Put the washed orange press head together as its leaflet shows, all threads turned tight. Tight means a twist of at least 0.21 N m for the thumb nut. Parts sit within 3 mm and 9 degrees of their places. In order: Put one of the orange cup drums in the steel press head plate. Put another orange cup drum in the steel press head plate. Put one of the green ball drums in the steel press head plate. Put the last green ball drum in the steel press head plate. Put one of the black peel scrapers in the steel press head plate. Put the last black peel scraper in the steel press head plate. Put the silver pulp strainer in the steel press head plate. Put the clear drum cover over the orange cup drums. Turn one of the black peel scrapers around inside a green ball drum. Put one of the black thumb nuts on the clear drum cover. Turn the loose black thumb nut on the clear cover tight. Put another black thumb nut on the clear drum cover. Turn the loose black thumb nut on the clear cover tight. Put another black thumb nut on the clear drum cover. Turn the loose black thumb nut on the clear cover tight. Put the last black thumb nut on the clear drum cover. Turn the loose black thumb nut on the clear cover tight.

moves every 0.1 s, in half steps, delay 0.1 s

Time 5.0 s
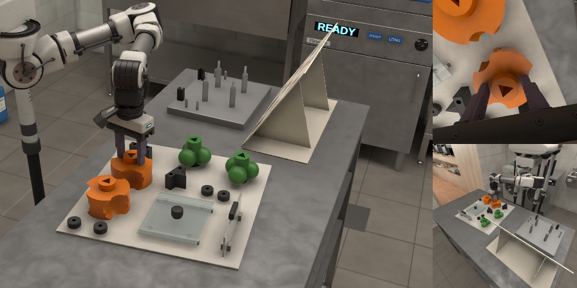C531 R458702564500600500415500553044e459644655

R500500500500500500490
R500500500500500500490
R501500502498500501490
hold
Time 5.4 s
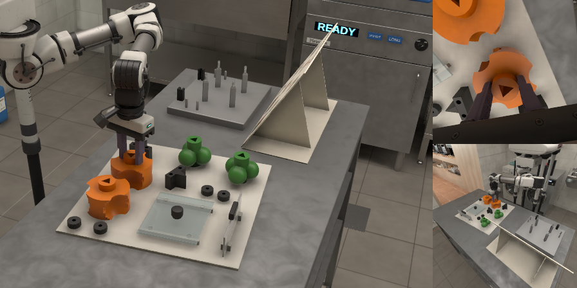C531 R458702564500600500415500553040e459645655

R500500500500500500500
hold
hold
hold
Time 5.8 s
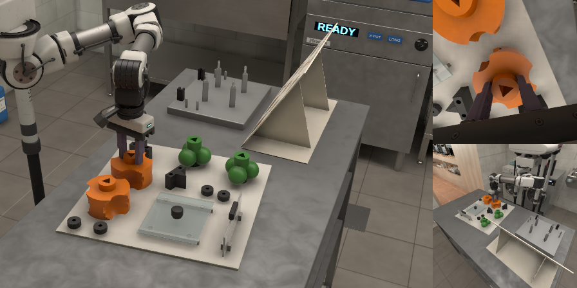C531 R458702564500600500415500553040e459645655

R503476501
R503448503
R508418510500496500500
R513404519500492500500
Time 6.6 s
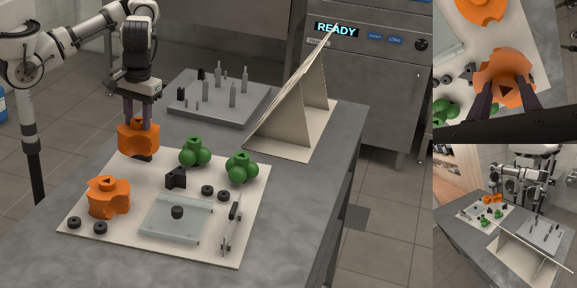C531 R464678572500600499411500546040e453635661

R561478587502468499500
R562490590500468500500
R563498592500468500500
R565498592500468500500
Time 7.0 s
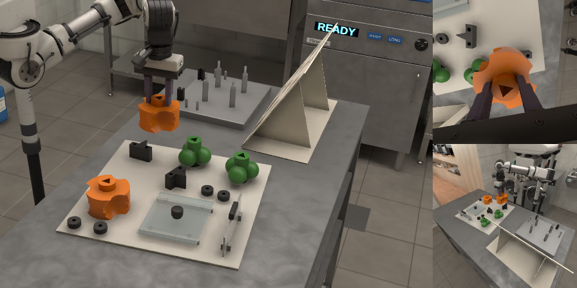C531 R476673589500600499403500526040e445635672

R564498590502468499500
R565498592502468499500
R563500592502468499500
R563500592500468500500
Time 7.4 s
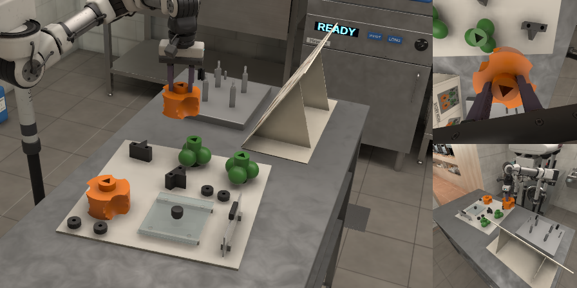C531 R489672608500600500400500503040e438637680

R562498590500468500500
R565498592500466500500
R564498590502468499500
R564498590502468499500
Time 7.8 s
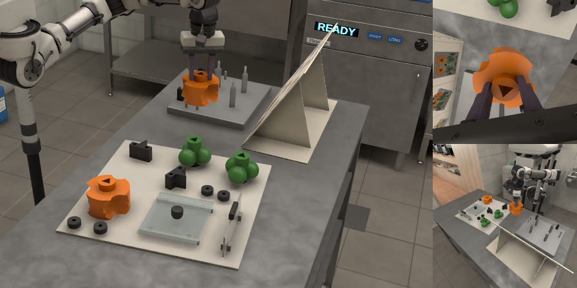C531 R502672627499600499402499480040e435638683

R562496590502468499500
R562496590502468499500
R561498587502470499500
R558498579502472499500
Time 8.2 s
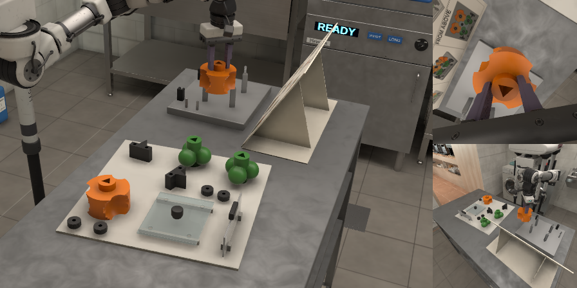C531 R515672646499600500409499458040e436638683

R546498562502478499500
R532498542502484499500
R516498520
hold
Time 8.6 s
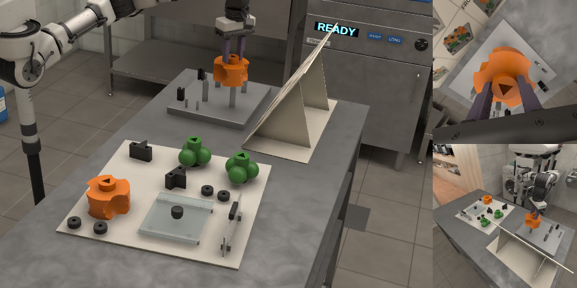C531 R524672660499600500418499443039e439638679

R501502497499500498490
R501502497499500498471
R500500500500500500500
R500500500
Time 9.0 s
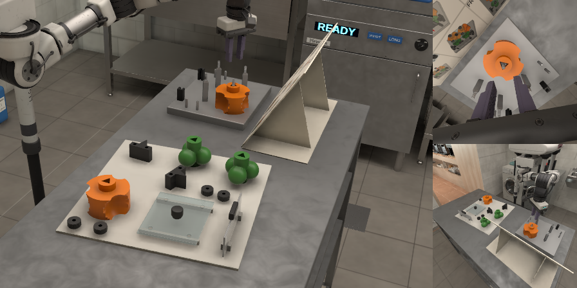C531 R525672660500600500418500442030e440638679

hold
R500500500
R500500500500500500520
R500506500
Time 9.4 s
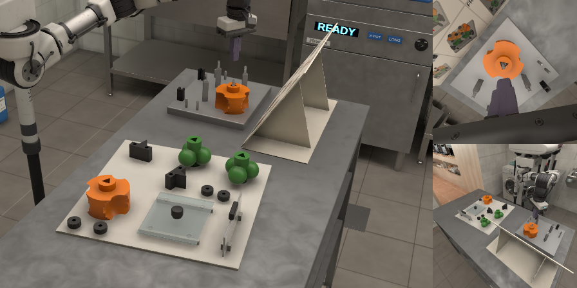C531 R525672660499600500418500442000e440638679

R500514500500500500540
R502518499
R502518499500500500540
R502518499499500498529
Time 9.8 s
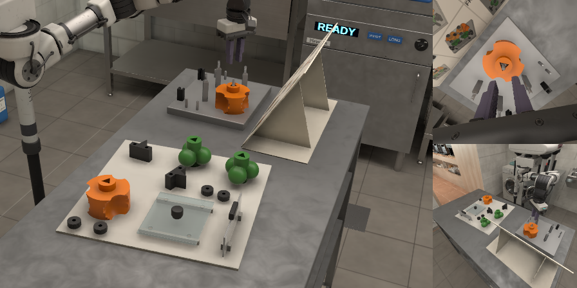C531 R525674660499600500418500442031e440639680

R501516502
R500510500
R500504500
hold
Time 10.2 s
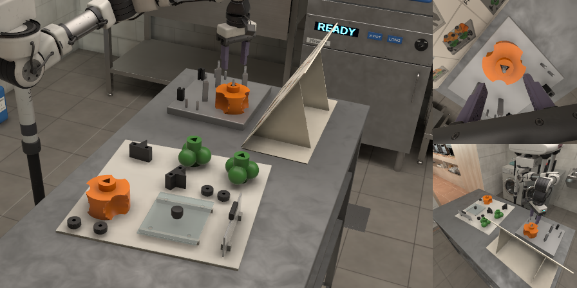C531 R525677660500600500418500442060e439640681

hold
R502518499
R503538497
R503554497
R502554495
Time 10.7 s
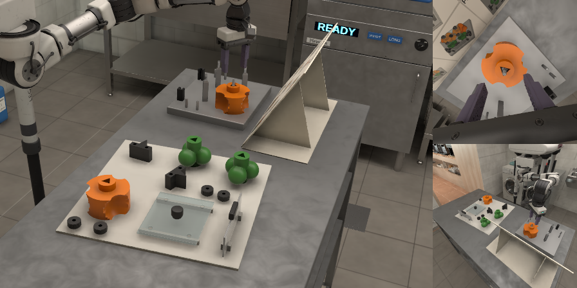C531 R526681660500600500418500442060e439642681

R499552498
R499548498
R500542500498500501500
R500534500
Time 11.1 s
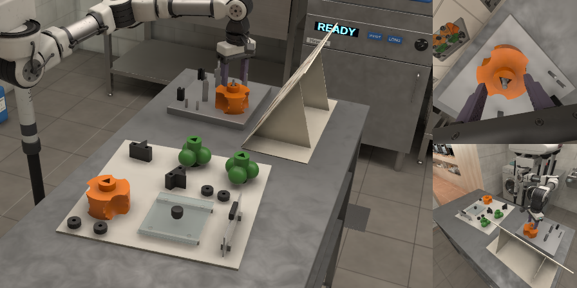C531 R526692660500600500418500442060e439647683

R500520500
hold
hold
R500500500500500500460
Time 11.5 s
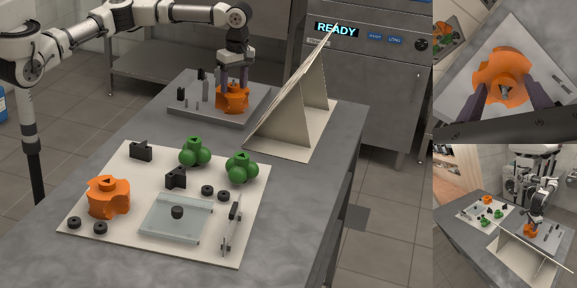C531 R526697660500600499418499442060e439650683

R500500500500500500460
R500500500500500500460
hold
R500498500500500500460
R500500500500500500460
hold
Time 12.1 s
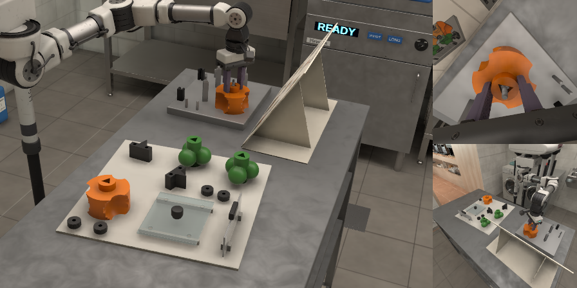C531 R526697660500600499418499442040e439650683

hold
hold
R500502500
hold
hold
R500502500500500500512
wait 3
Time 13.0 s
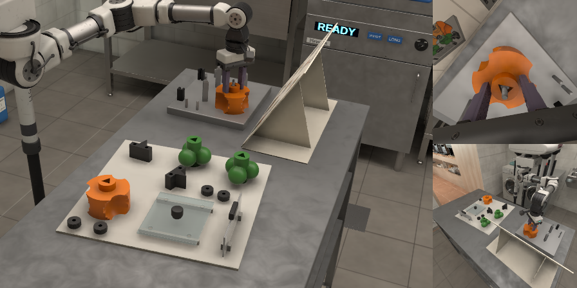C531 R526697660500600499418499442051e439650683

R500486500
R500460500
R497428492
R489406481
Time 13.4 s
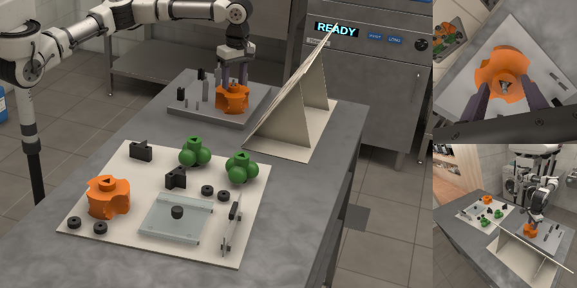C531 R526692660500600499418499442052e439648683

R475404460
R461420438
R448448419
R440474409
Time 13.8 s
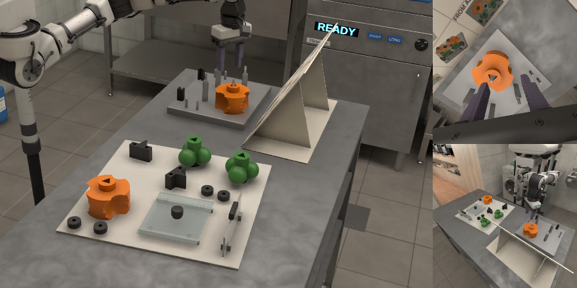C531 R520674650500600499418500442052e438639681

R437494401500500500503
R436504400
R434510400
R434510400
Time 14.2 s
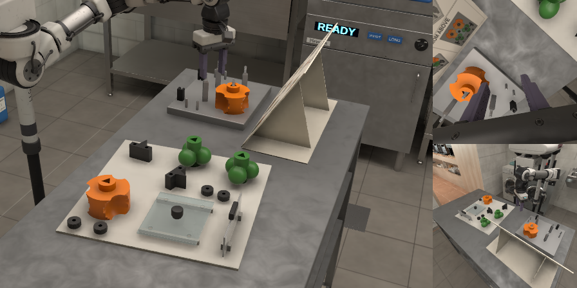C531 R507673630500600500418500442052e435636682

R436510400
R436510400
R436512400
R436510400500500500500
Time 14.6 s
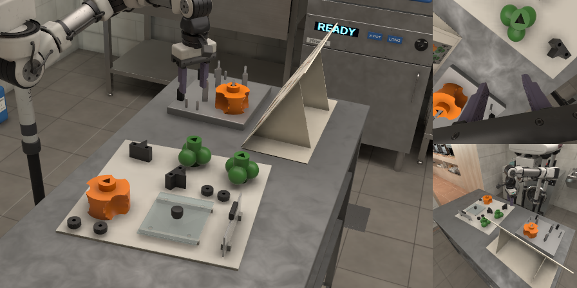C531 R494675609500600500418500442055e437634680

R436510400
R434510400500500500503
R437510401
R437508401e540492445
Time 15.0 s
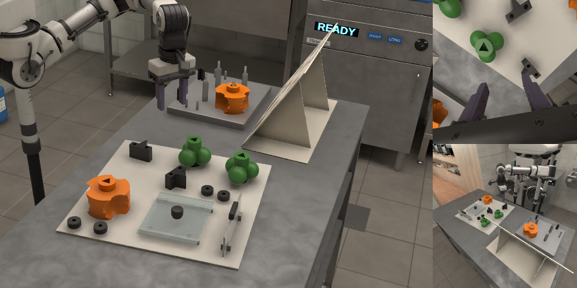C531 R480677589501600500418501442055e442630672

R437508401e547502436
R436510400e547504430
R437510401e546504422
R435510402e550516414
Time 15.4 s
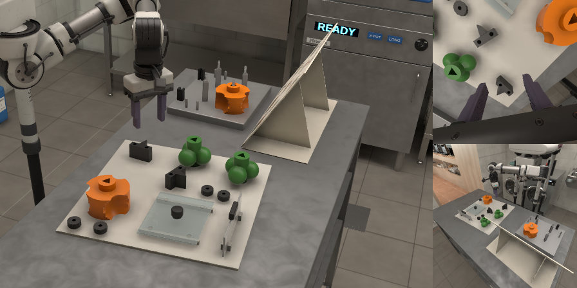C531 R467679568501600500418501442058e451629660

R437512401e551524405
R437518401500500500503e541514400
R440528405
R443542412
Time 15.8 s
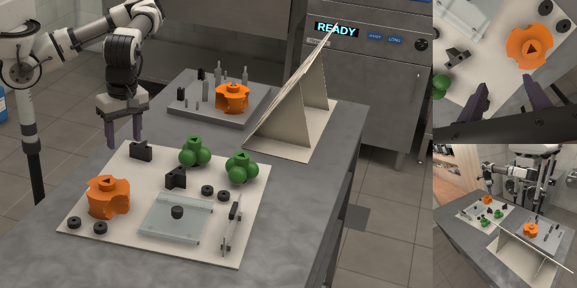C531 R454682548500600501418501442058e461632641

R457550433
R473552461
R490540484
R497520497
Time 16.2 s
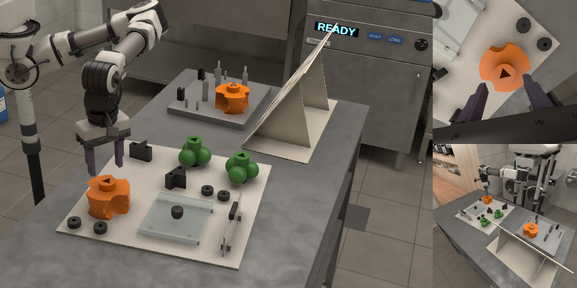C531 R446692536500600501418501442060e464633625

R500504500
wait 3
R500500500
hold
hold
R504518499
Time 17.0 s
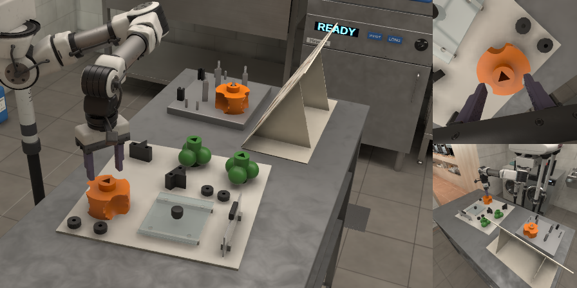C531 R446693536500600500418500442061e465634625

R505536496498500501500
R503544497
R502538499
R500522500
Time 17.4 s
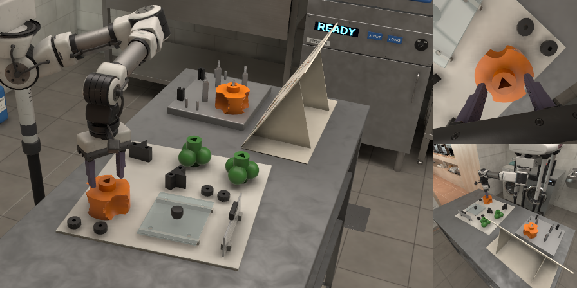C531 R447699535500600500418500442061e466637625

hold
hold
R500500500500500500460
R500502500500500500460
R500502500500500500460
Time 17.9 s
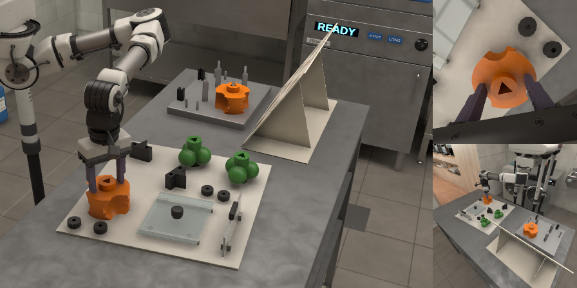C531 R447702535500600499418500442061e466638624

hold
hold
hold
hold
R500500500500500500460
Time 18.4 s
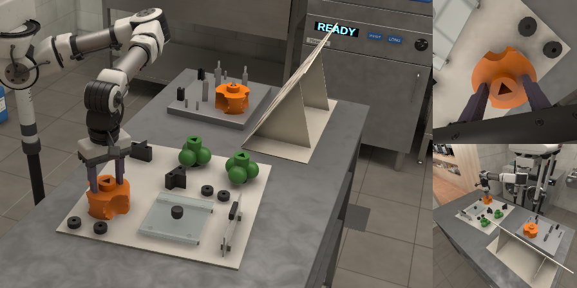C531 R447702535500600499418500442048e466638624

R500500500500500500460
hold
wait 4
R501474502
R504446505
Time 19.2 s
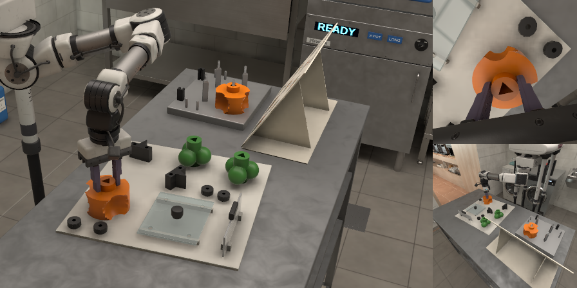C531 R447702535500600500418500442040e466638624

R514418521500498500500
R525408540500496500500
R539420562500494500500
R547440579500492500500
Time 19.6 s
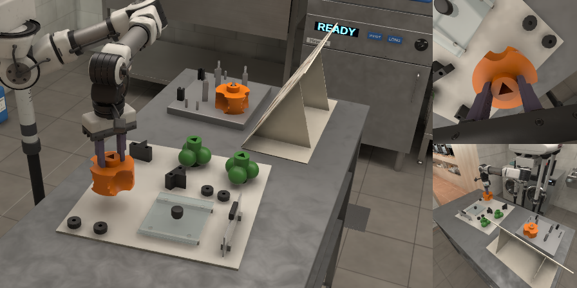C531 R451685541500600499419499441040e463632630

R554462591500490500500e475504592
R556476597500488500500
R559488600500488500500
R559490600502490499500
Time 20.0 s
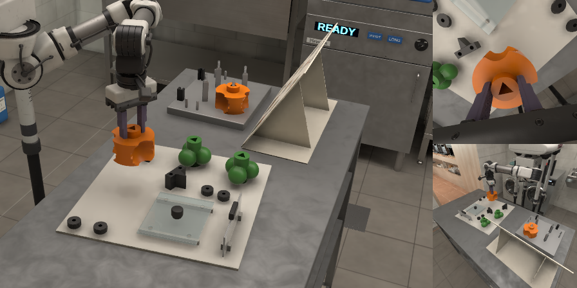C531 R462678560500600499424499435040e458632648

R559490598502490499500
R559490598500490500500
R559490598500490500500
R559490600500490500500
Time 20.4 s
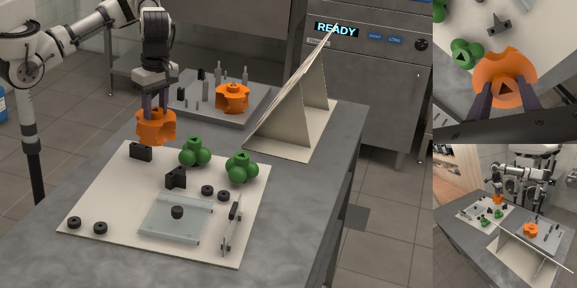C531 R474677580500600499429499430040e450635665

R559490598502488499500
R559492598502488499500
R559492598500490500500e461498539
R559490600500490500500e459484534
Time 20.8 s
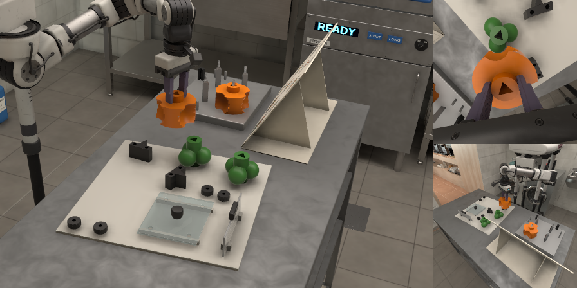C531 R486675601500600499434500424040e442638676

R559488600500488500500e463486528
R559490598502488499500
R560492597502490499500
R560492597500490500500
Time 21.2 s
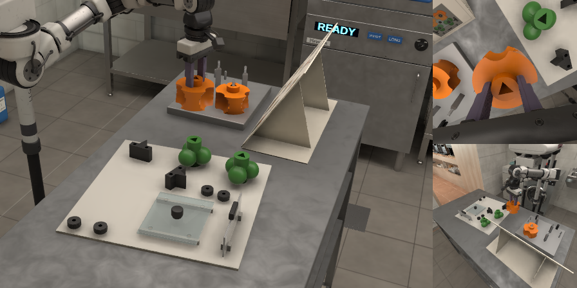C531 R498673621500600499441500420040e435636682

R559490598500490500500
R559490598500490500500
R559490598502490499500
R559492598502488499500
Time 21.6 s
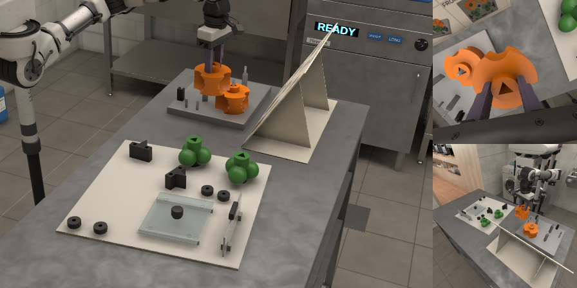C531 R511671642500600499446499416040e433637684

R561490599502488499500
R561490599499490498500
R560492597501490497500
R560492595502490499500
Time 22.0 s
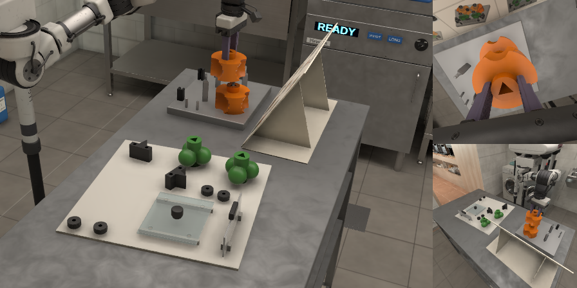C531 R523670662500600499453499412040e437637681

R558494592502490499500
R556498586502490499500
R543506567502492499500
R531514546
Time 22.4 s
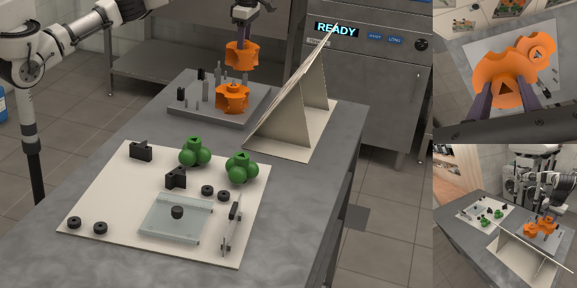C531 R534669681500600499460499408040e446637672

R518512526502498499500
R509504507
hold
hold
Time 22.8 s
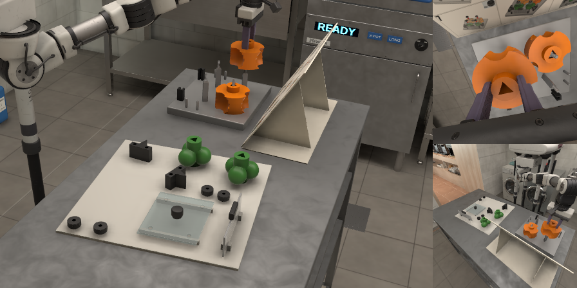C531 R537671686500600499461499408040e453639663

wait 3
R499498498
hold
hold
R497506499499498498500
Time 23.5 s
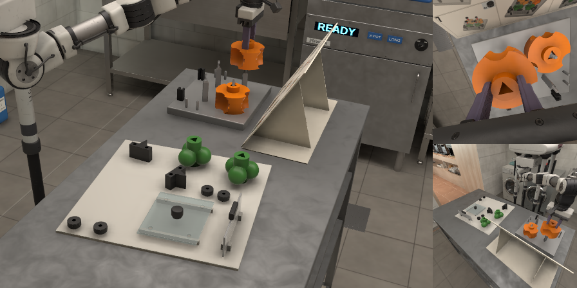C531 R537671686500600500461500408040e453638663

R496514499
R496518501
R499518498
R499526498
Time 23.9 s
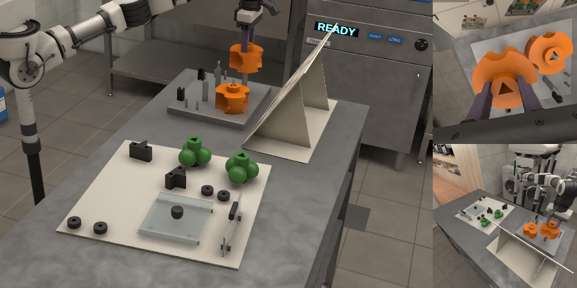C531 R536674686501600499462500408040e451640667

R499536498
R498544501
R500548500
R500548500
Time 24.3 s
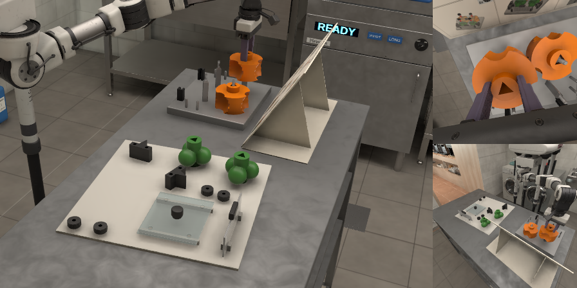C531 R536682685501600500462500408040e449643671

R500548500
R499546498
R499544498
R499536498
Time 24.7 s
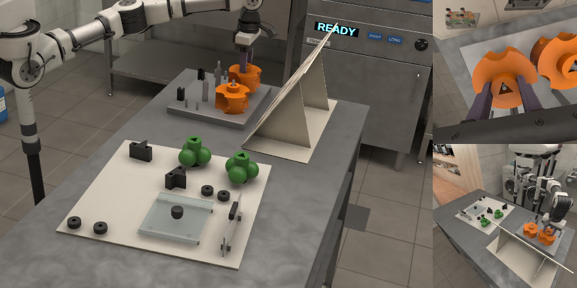C531 R536692685501600500462500408040e447648675

R499526498
R499514498
hold
hold
R499504498500500500512
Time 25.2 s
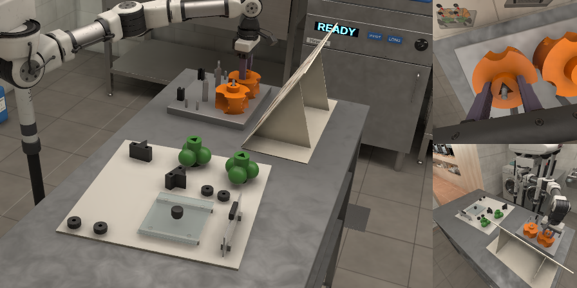C531 R537697685501600500462500408040e447651676

hold
hold
hold
hold
hold
